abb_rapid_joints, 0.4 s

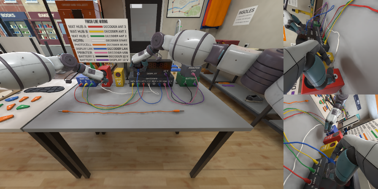R joints 135 27 -89 73 108 -49 -53, 953 26 162, 46 6 -88, 5 99 9, 2, tips 24 42 133, 27 73 136, 9 56 78. L joints 134 55 -100 82 122 -40 -90, 941 309 75, 66 1 -75, -2 100 0, 0, tips 24 -44 134, 27 -72 136, 9 -56 78. Torso joints 278. Base. Head 0 33. Camera 266 0 398, 84 0 -55, 0 -100 0
T_ROB_R: MoveAbsJ [134.5,26.9,-88.7,72.9,107.5,-48.9,-52.9], vmax, fine, tool0;
T_ROB_R: g_MoveTo 2.4;
T_ROB_R: Set_thumb [24.1,41.8,132.6];
T_ROB_R: Set_index [26.7,73.0,135.5];
T_ROB_R: Set_middle [8.6,56.0,78.3];
T_ROB_L: MoveAbsJ [134.2,55.2,-99.6,81.9,122.0,-40.3,-90.4], vmax, fine, tool0;
T_ROB_L: g_MoveTo 0.0;
T_ROB_L: Set_thumb [24.4,-44.1,133.5];
T_ROB_L: Set_index [27.0,-72.3,135.7];
T_ROB_L: Set_middle [8.8,-55.9,78.3];
Set_torso [278.3];
Set_base [0.0,0.0,0.0];
Set_head [0.0,33.1];

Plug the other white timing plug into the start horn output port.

T_ROB_R: MoveAbsJ [131.3,26.4,-88.4,71.8,106.5,-46.8,-56.9], vmax, fine, tool0;
T_ROB_R: g_MoveTo 0.0;
T_ROB_R: Set_thumb [25.4,48.4,130.2];
T_ROB_R: Set_index [27.7,66.6,132.0];
T_ROB_R: Set_middle [8.6,55.4,78.9];
T_ROB_L: MoveAbsJ [130.6,54.2,-99.1,79.4,124.2,-38.3,-94.6], vmax, fine, tool0;
T_ROB_L: Set_thumb [25.5,-49.9,130.8];
T_ROB_L: Set_index [28.2,-65.8,132.7];
T_ROB_L: Set_middle [8.8,-55.3,78.3];
Set_base [0.1,0.0,0.0];
